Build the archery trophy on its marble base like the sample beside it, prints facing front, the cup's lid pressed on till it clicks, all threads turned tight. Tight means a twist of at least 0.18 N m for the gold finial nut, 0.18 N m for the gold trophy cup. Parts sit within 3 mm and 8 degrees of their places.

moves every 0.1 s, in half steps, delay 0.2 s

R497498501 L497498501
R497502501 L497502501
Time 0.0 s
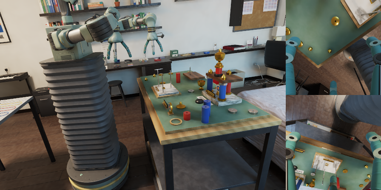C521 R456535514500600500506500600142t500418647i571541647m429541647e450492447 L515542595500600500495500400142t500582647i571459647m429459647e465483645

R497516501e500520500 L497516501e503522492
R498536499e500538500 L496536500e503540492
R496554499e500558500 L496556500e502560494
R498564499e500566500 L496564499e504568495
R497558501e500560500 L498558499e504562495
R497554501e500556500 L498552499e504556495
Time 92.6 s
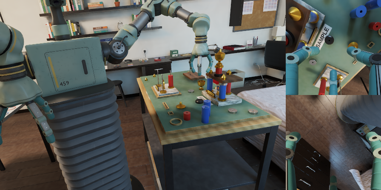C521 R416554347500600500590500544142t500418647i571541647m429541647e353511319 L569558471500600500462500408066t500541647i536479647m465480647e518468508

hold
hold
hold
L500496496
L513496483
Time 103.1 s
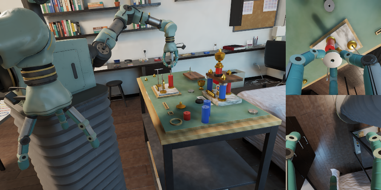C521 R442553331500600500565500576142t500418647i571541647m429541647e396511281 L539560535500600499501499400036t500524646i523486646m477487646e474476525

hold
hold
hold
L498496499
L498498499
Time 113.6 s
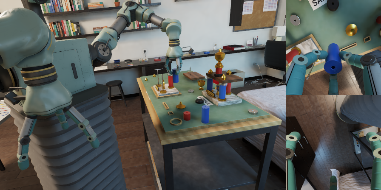C521 R442553331500600500565500576142t500418647i571541647m429541647e396510281 L536558493501600499519499402028t500522645i519489646m481489646e477470520

L436448604
L441454596
L453472576
L469500548
L485518524
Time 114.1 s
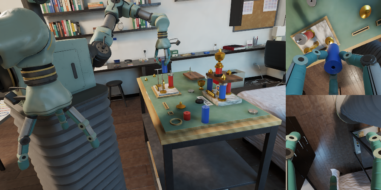C521 R442553331500600500565500576142t500418647i571541647m429541647e396510281 L525549512500600499519499402028t500522645i519489646m481489646e461465523

hold
L497508501t500488495i481509491
hold
hold
L496496500
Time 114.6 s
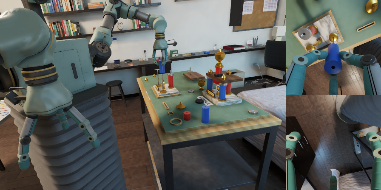C521 R443553331500600500565500576142t500418647i571541647m429541647e396510281 L523552517500600500519500402028t500522646i519489646m481489646e457466524

hold
L497500501
L497502501
L496504500
L496504500
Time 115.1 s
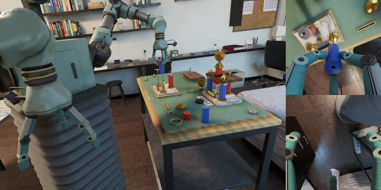C521 R442553331500600500565500576142t500418647i571541647m429541647e396510281 L522552517500600500519500402028t500522646i519489646m481489646e457466524

L496506499
L496506499
L496508499
L497508501
L497508501
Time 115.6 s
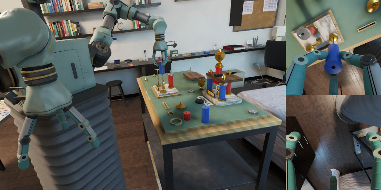C521 R442553331500600500565500576142t500418647i571541647m429541647e396510281 L522554517500600500519500402028t500522646i519489646m481489646e458467525

L497508501
L496508499i482509491m519509490
L496508499
L496506499
hold
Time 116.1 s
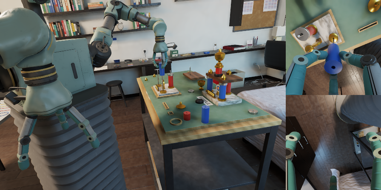C521 R442553331500600500565500576142t500418647i571541647m429541647e396510281 L522556517500600500519500402028t500522646i519489646m481489646e458468525

hold
hold
L498526499
L498556499
L498582499
L497586501
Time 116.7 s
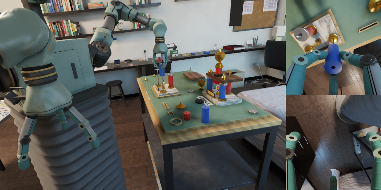C521 R442553331500600500565500576142t500418647i571541647m429541647e396510281 L522559517500600500519500402028t500522646i519489646m481489646e460470526

L497582501
L496576499
L496560499e526536512
L496546499e520530509
L496530499
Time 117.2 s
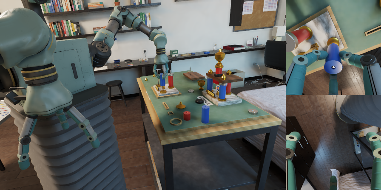C521 R443553331500600500565500576142t500418647i571541647m429541647e396510281 L522577517500600500519500402028t500522646i519489646m481489646e466478529

L496520500
L496510500
L497504501
hold
hold
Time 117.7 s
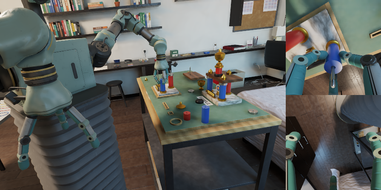C521 R442553331500600500565500576142t500418647i571541647m429541647e396510281 L522583517500600500519500402028t500522646i519489646m481489646e468481530

hold
Lt500494498i490505496m510505496
L498498499t500499500i499500500m501500500
Lt500501500i501499500m499499500
L496494499t500503500i502499500m498499500
L496478500t500504500i503498500m497498500
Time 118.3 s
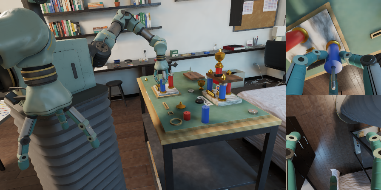C521 R442553331500600500565500576142t500418647i571541647m429541647e396510281 L522583517500600500519500402030t500523646i520488646m480488647e468481530

L496458500t500509500i507496500m492496500
L498428499t500511500i511494500m489494500
L502406490t500510500i509495500m491495500
L511400464
L522412434
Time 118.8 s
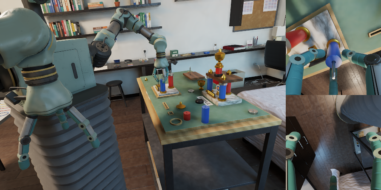C521 R443553331500600500565500576142t500418647i571541647m429541647e396510281 L522576517500600500519500402050t500533646i528484646m471484647e464476529

L536448402
L545480384
L548506375e587522479
L549516373
L546520374
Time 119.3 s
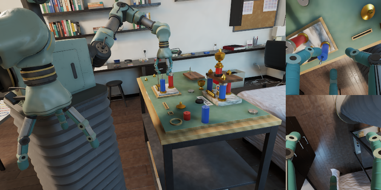C521 R442553331500600500565500576142t500418647i571541647m429541647e396510281 L529563501500600500519500402058t500537646i532482646m468482647e473472523

L546520374
L544520374
L546520374
L544520380
L544518386
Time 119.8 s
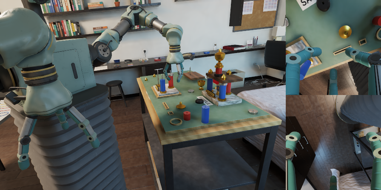C521 R442553331500600500565500576142t500418647i571541647m429541647e396510281 L539568474500600501519501402058t500537646i532482646m468482647e494481516

L542514392
L541514394
L541514389
L544516382
L544518380
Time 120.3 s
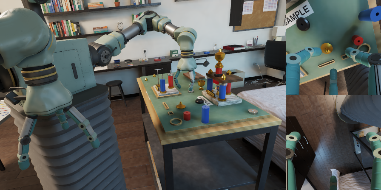C521 R443553331500600500565500576142t500418647i571541647m429541647e396510281 L549572451500600501519501402058t500537646i532482646m468482647e511487501

L540518385
L535514400
L527510420
L519504443
L507502469
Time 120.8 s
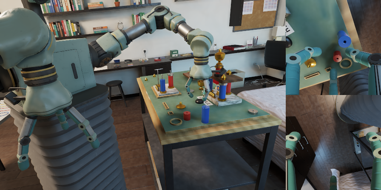C521 R443554331500600500565500576142t500418647i571541647m429541647e396510281 L558576428499600501519501402058t500537646i532482646m468482647e522485478

hold
hold
L497496501
hold
hold
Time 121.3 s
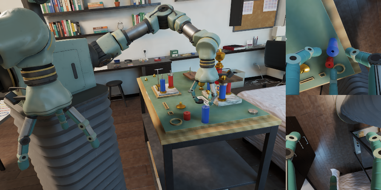C521 R442553331500600500565500576142t500418647i571541647m429541647e396510281 L560577422500600500519500402058t500537646i532482646m468482647e523486474

hold
L497514501t500496500i496502500m505502500
L499532502
L499550502i496502500m505502500
L499556502t500496500i496502500m504503500
L497552501t500496500i496502500m504503500
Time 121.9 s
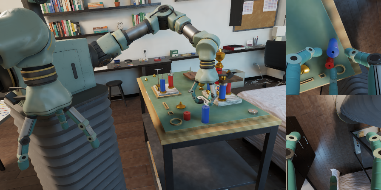C521 R442553331500600500565500576142t500418647i571541647m429541647e396510281 L560580422500600500519500402053t500534646i530483646m471483647e524487474

L497544501i496503500m504503500
L498532499t500496500i496503500m505503500
L498520499t500496500i496503500m505503500
L497510501i496502500m505503500
L497502501t500496501i496502500m505503500
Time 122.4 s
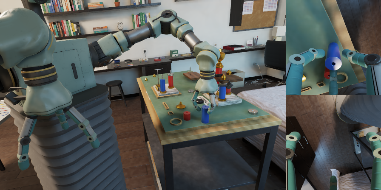C521 R442553331500600500565500576142t500418647i571541647m429541647e396510281 L560591423500600500519500402039t500528646i524486646m477487647e527493471

Lt500496501i496502500m505503500
Lt500496500i499500500m500500499
Li497502499m504502498
Lt500492496i489506495m511506494
Lt500487494i483510491m518510491
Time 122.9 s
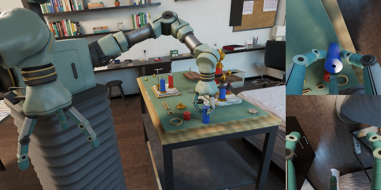C521 R442553331500600500565500576142t500418647i571541647m429541647e396510281 L560592423500600500519500402031t500524647i521488647m480489647e527493471

Lt500490495i486508493m515508493
hold
Lt500491496
L496482500m513508494
L494460504
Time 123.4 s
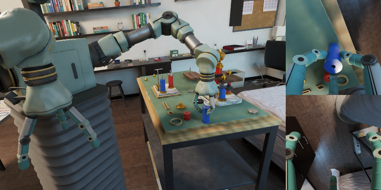C521 R442553331500600500565500576142t500418647i571541647m429541647e396510281 L560592423500600500519500402028t500523646i520489646m482490646e527493471

L488440526500496500500
L477432562500492500500e470474570
L467434596500486500500
L458440619500482500500
L456448620500480500500t500489496i484508493m515508493
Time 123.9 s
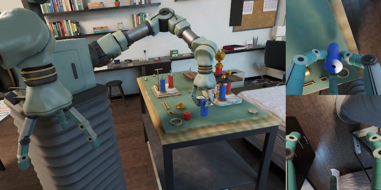C521 R442554331500600500565500576142t500418647i571541647m429541647e396510281 L558582431500600500523500403028t500523646i520489646m482490646e522488482

L458454614500482500500t500487495i483509491m517509491e438514616
L461458607502484501500t500486494i481510490m519510490e438522605
L463460601502484501500e437506585
L463460599502484501500e433482567
L461458605502482501500
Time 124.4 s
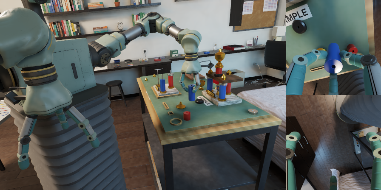C521 R442553331500600500565500576142t500418647i571541647m429541647e396510281 L550573454500600499535499406028t500523646i520489646m482490646e508491507

L458452614502482501500
L456450625502480501500
L454448630502480501500
L455448633502480501500
L453448632502480501500
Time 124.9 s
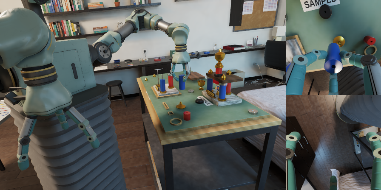C521 R442553331500600500565500576142t500418647i571541647m429541647e396510281 L542564478500600499547499412028t500523646i520489646m482490646e489481519

L454450630502480501500
L455450628502480501500
L455452628502480501500i482514490m517510491
L454454630502480501500t500490496i488512494m511506495
L453462632502480501500i489512494
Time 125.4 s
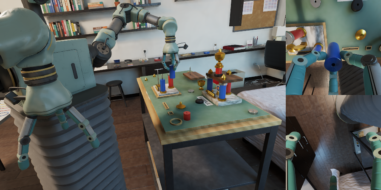C521 R442553331500600500565500576142t500418647i571541647m429541647e396511281 L534554505500600500559500419027t500523646i518486646m484491646e469472524

L453468634500478500500
L453476634500478500500i488512493m510505495
L453480634500478500500
L454486630502480501500t500488496i487513493m511506495
L456490618502482501500i488513493m510505495
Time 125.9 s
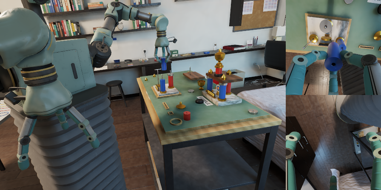C521 R442553331500600500565500576142t500418647i571541647m429541647e396511281 L524548533500600499571499429028t500524646i519487646m484491646e457470527

L465500596502486501500t500488495m510506495
L475516561i488512493m509505496
L486526531
L494520511502498501500e500518511
Le499512508
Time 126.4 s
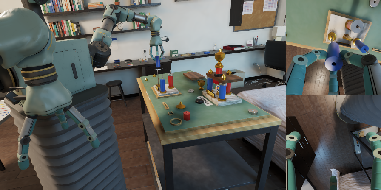C521 R442553331500600500565500576142t500418647i571541647m429541647e396511281 L518550551500600499577500436028t500524647i520488646m485491646e454473529

hold
Li489513493m508505496
hold
hold
L496498500
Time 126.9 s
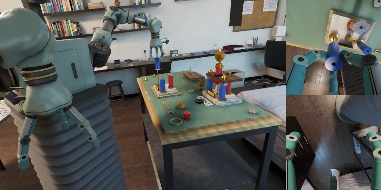C521 R442553331500600500565500576142t500418647i571541647m429541647e396510281 L518551552500600500578500437028t500525647i520488646m485491646e454474530

hold
L493502502
L496504500
L496506500t500487495i488513493m507505497
L496508499
L496508499
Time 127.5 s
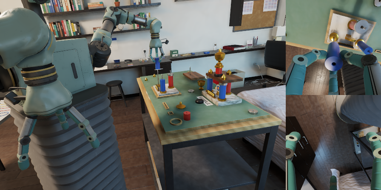C521 R442553331500600500565500576142t500418647i571541647m429541647e396510281 L518553552500600500578500437028t500525647i520489646m485491646e453475531

L496508499
Lt500486494i487514492
Lt500484493i486516490m509506495
L497498501t501483492i484517489m511508494
Lt501484493
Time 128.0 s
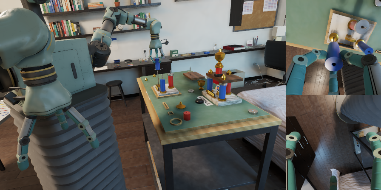C521 R442553331500600500565500576142t500418647i571541647m429541647e396510281 L518553552500600500578500437028t500524646i520489646m485491646e453475531

Li485516490m510507495
hold
hold
hold
L498494499t501483493i484517490
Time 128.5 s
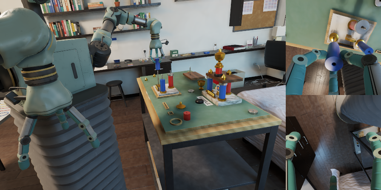C521 R442553331500600500565500576142t500418647i571541647m429541647e396510281 L518553552500600500578500437027t500525646i520489646m485491646e453475531

L498492499t501488495i489513493m504504498
Lt501488495
Lt501488495i488513493
Lt501485494m504504498
hold
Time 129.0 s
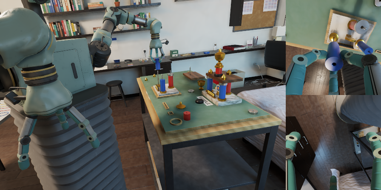C521 R442553331500600500565500576142t500418647i571541647m429541647e396510281 L518553552499600500578500437028t500525646i520489646m484491646e453475531

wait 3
L498498499
L498502499
L498506499
L497508501
L497506501
Lt501485494i486514492m506506497
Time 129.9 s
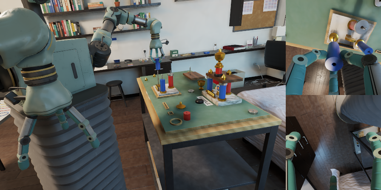C521 R442553331500600500565500576142t500418647i571541647m429541647e396510281 L518553552500600500578500437028t500525646i520489646m484491646e454475531

L498498499t501483493i484516490m509507495
Lt501483493
Lt501484493
Lt501484493m508507496
hold
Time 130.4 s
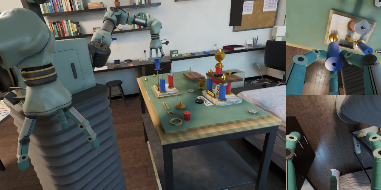C521 R442553331500600500565500576142t500418647i571541647m429541647e396510281 L518553552500600500578500437028t500525646i520489646m485492646e454475531

hold
L496494500t501483492i483517489
L496492500
Lt501485493i486515491m505505497
Lt501487495i489512493m503504498
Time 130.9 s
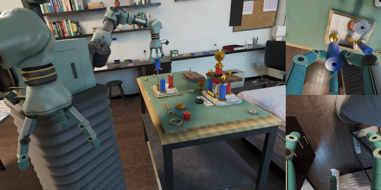C521 R442553331500600500565500576142t500418647i571541647m429541647e396510281 L518553552499600500578500437028t500525646i520489646m484492646e454475531

Lt501487495i488513493
Lt501487495
Lt501485494
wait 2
L496496500
L494498500
L494502500
L494506500
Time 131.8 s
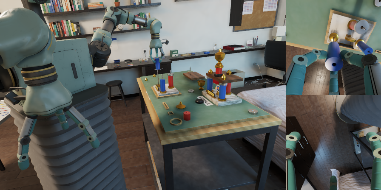C521 R442553331500600500565500576142t500418647i571541647m429541647e396510281 L518553552499600500578500437028t500525646i520489646m483492646e453475530

L496508499
L498506499
L498506499t501485494i487514492m506505497
L497498501t501483493i485515491m508506496
Lt501483493i484516490m509506496
